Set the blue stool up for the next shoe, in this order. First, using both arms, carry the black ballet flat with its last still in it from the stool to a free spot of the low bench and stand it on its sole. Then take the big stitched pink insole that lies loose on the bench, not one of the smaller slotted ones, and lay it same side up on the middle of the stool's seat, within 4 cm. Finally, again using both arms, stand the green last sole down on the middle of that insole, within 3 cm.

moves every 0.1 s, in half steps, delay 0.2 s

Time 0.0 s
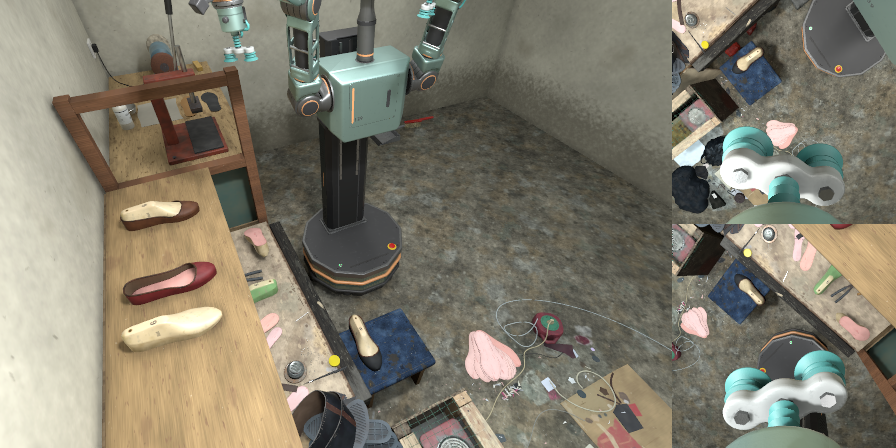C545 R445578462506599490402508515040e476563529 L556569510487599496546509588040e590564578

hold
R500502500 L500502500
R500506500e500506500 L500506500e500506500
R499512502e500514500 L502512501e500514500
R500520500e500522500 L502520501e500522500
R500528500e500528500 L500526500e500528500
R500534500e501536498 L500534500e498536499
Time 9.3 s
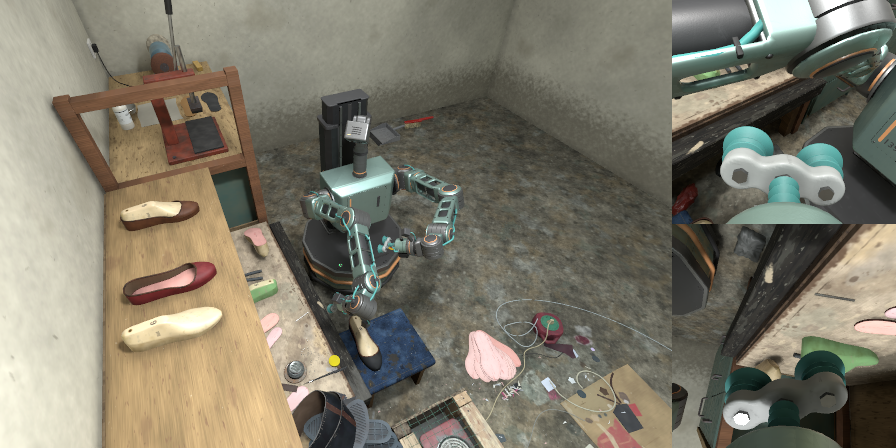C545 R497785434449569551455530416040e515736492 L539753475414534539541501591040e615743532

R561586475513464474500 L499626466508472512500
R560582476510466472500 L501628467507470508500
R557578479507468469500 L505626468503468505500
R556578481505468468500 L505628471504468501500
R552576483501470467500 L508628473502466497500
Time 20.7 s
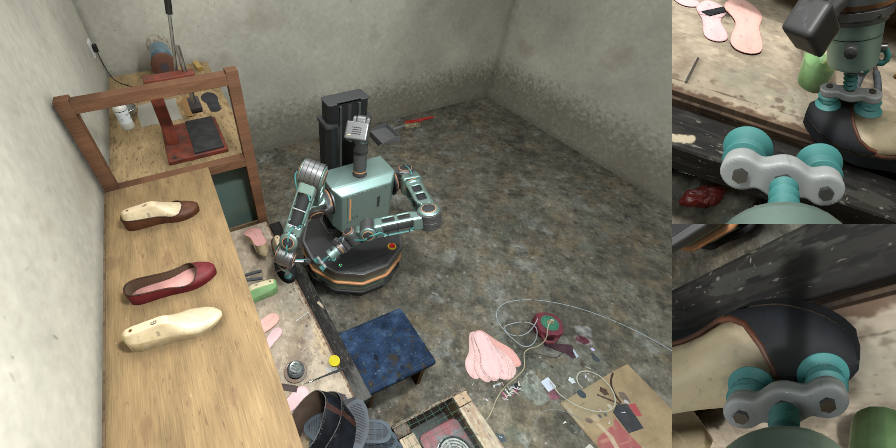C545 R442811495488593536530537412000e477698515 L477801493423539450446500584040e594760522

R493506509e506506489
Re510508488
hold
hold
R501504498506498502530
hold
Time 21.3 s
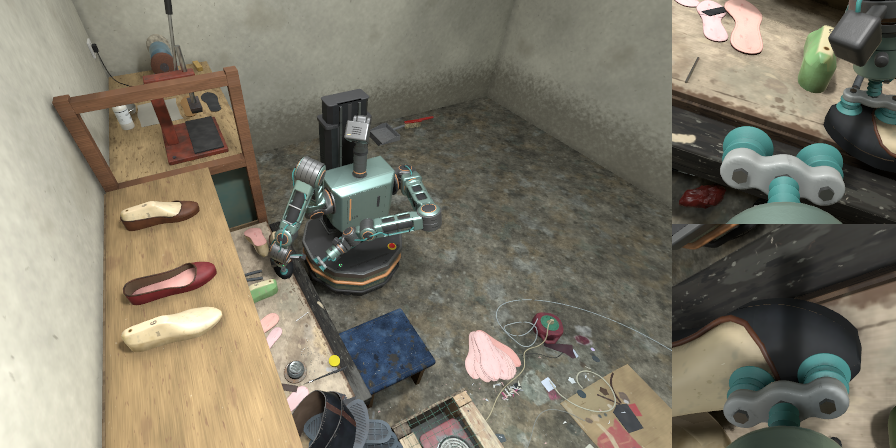C545 R438811500489593535528536411000e475697516 L478801493423539450446500584040e594760522

hold
hold
hold
R501500498
R500496497
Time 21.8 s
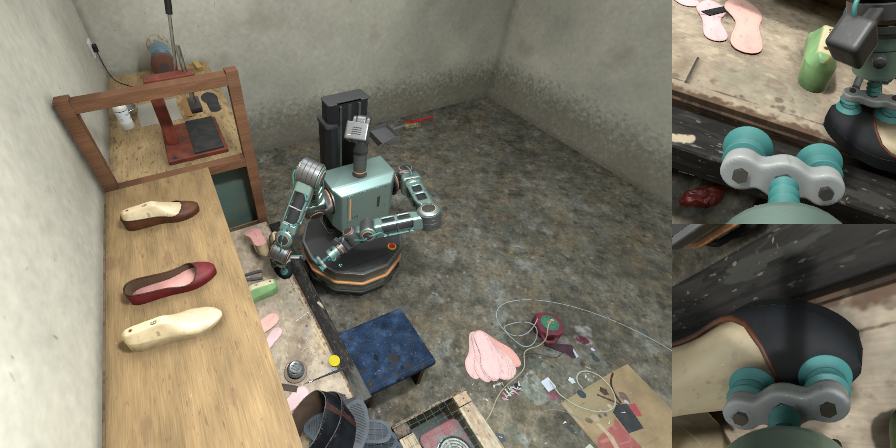C545 R438812500489593536529538412040e475698515 L477801493423539450446500584040e594760522

R502490494
R506470487
R509444476
R520438459503500502500 L510510500497502495500
R537454438509502505500 L524528499491504483500
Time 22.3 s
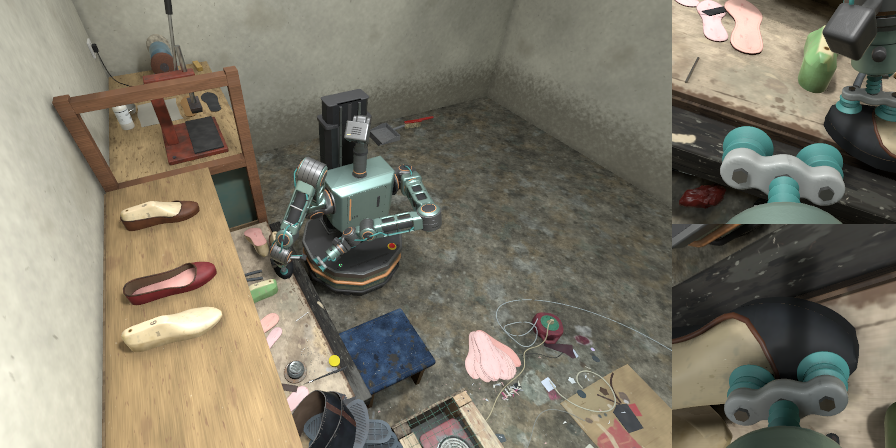C545 R439809499488592537529539413040e477697517 L477801493423539450446500584040e594760522

R555478418515508504500 L539548496487508472500
R568494408519514502500 L549560493482512462500
R565506403516528502500 L555564493478516460500
R551518398509542502500 L557562489478518460500
R525524395498554503500 L554552490480518461500
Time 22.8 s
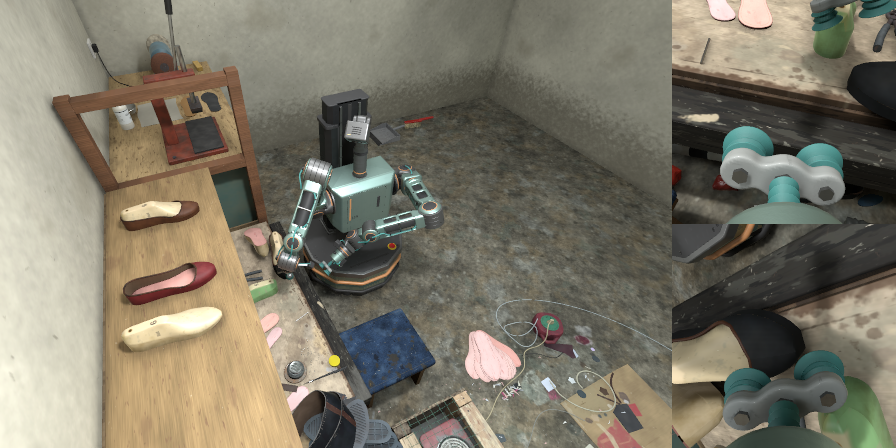C545 R451799479488587548522549416040e479701510 L486812492429549450454521586040e596756523

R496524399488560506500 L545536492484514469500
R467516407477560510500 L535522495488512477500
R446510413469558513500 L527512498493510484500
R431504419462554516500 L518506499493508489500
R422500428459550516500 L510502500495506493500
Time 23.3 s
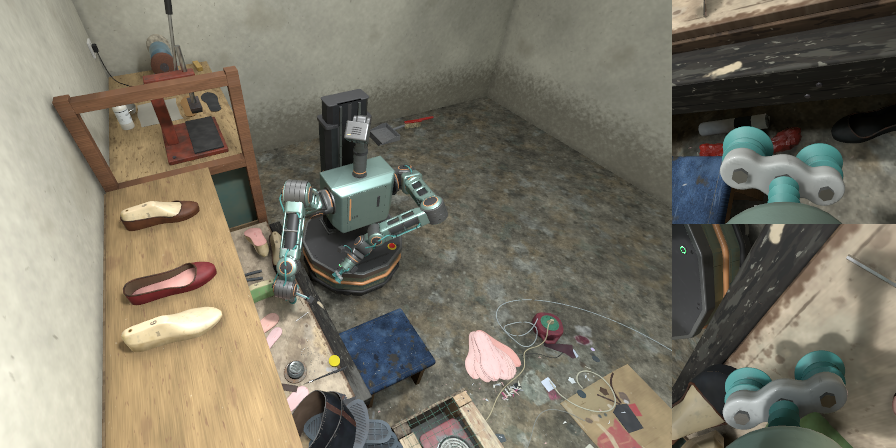C545 R453804456505590544482544412040e461709500 L497822490437560450473544586040e598752524

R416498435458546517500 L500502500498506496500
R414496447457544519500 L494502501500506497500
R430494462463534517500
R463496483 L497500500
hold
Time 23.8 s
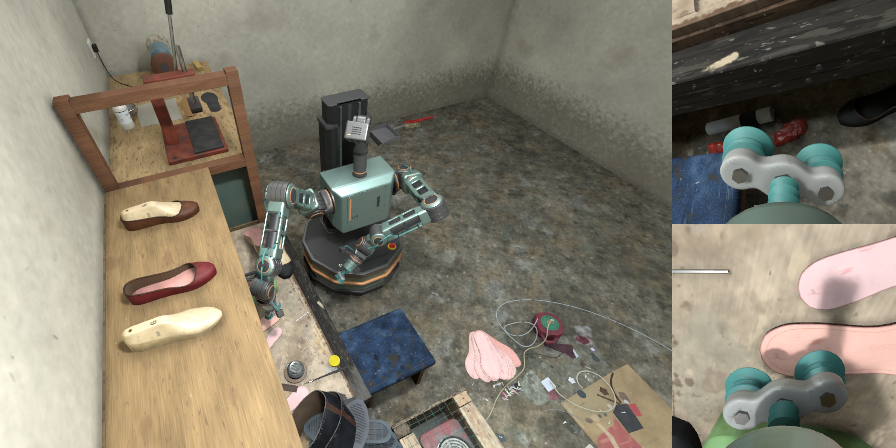C545 R434803438504600509440510420040e447710502 L499823490438562452482548586040e599750525

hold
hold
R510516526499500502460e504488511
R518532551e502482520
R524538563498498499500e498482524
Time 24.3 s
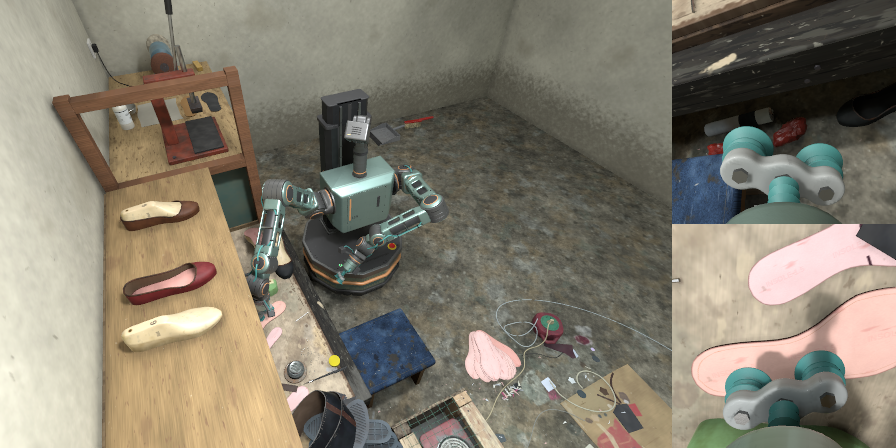C545 R429803436500600501435501424040e445710503 L499823490438562452482548586040e598750525

R521540557e495488519
R514544537e493502502
R506546515e493516484
R500544503e492520478
R500534500e492518481
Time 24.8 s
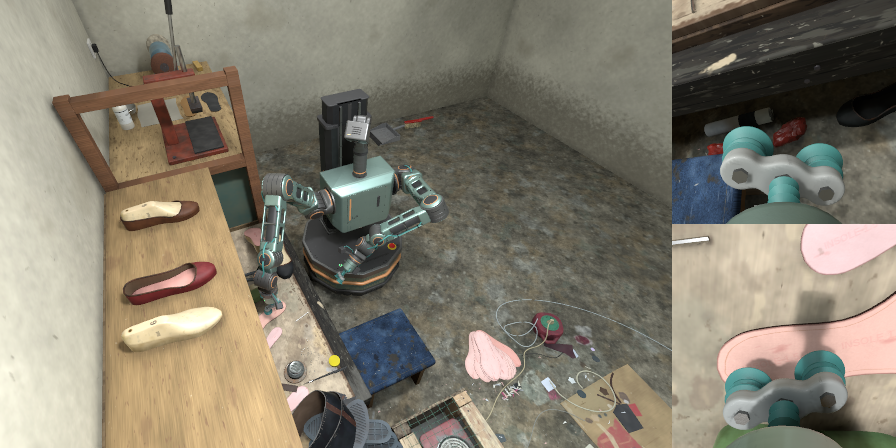C545 R434813449500600500435500424000e445707507 L499823490438562452482548586040e598750525

R500526500
R500520500
hold
hold
R499514502
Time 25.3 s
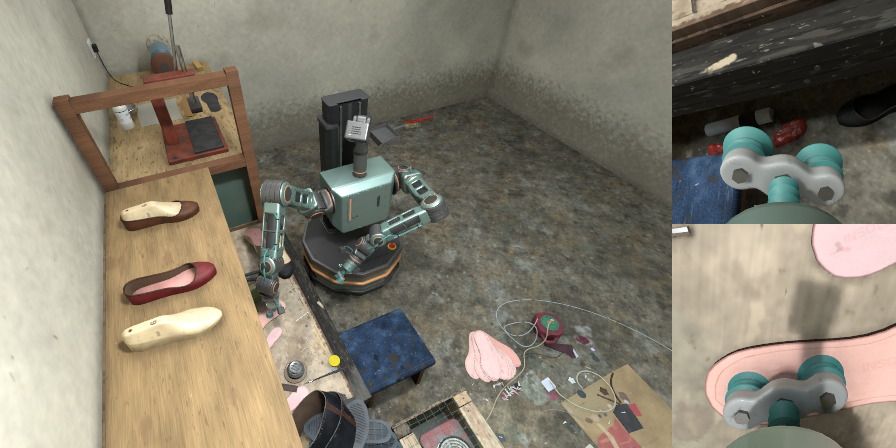C545 R434820449500600500435500424000e444711503 L499823490438562452482548586040e598750525

hold
R499510502
R499496502
R504480501500500500500
R524470499498498499500
R541472500501496498500
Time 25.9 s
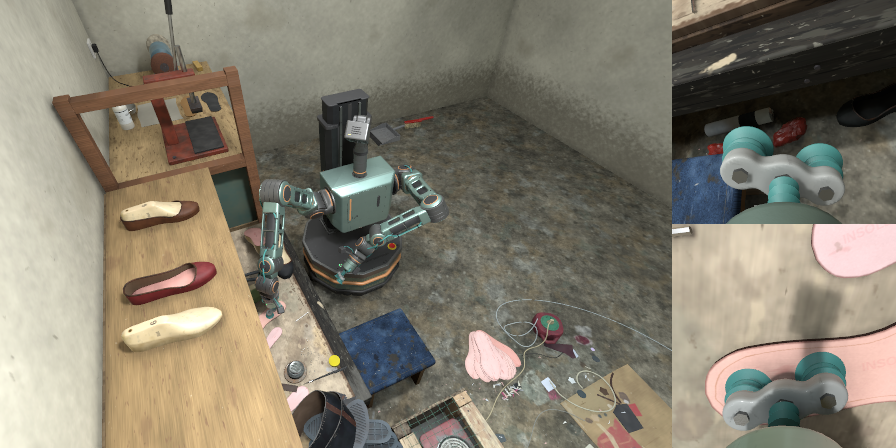C545 R434820449501600499435500424000e443710504 L499823490438562452482548586040e598750525

R534486499
hold
hold
hold
R532490502501498498500
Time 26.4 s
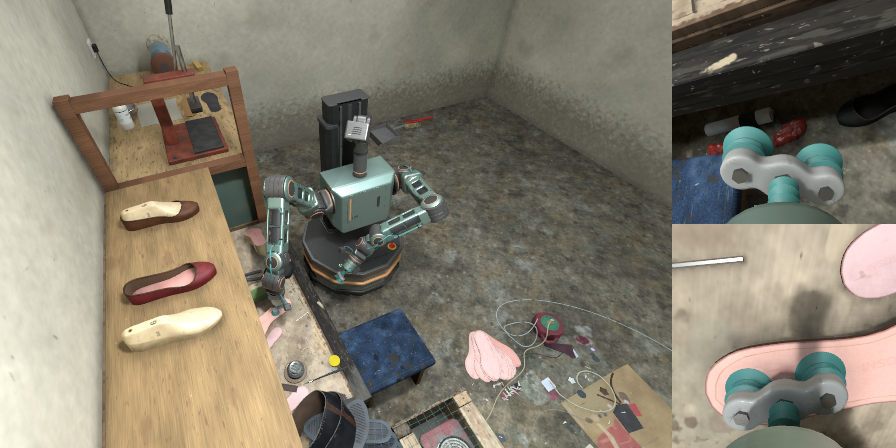C545 R440815449501600499437500423000e447707506 L499823490438562452482548586040e598750525

R564480503501494498500
R586474505501490498500
R593476505501490498500
R602478507501490498500
R606478508501490498500
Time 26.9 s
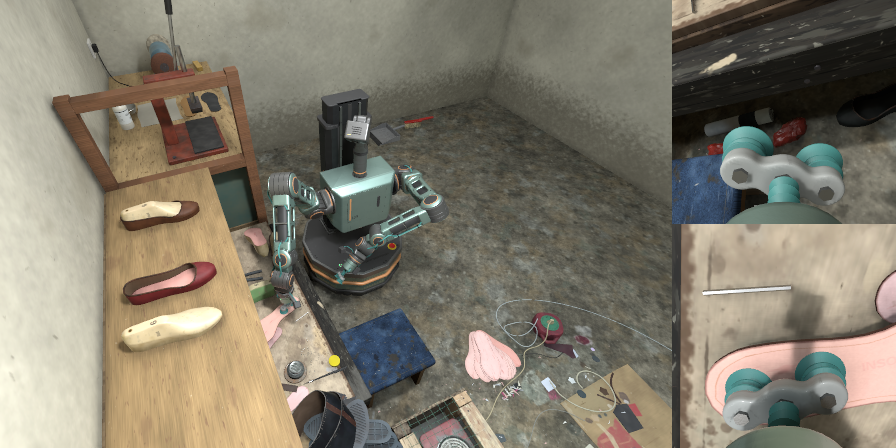C545 R451812449501600499440500420000e451705507 L499823490438562452482548586040e598750525

R608482509501488498500
R609486511501486498500
R609490511501486498500
R608494512501486498500
R609500511500486497500
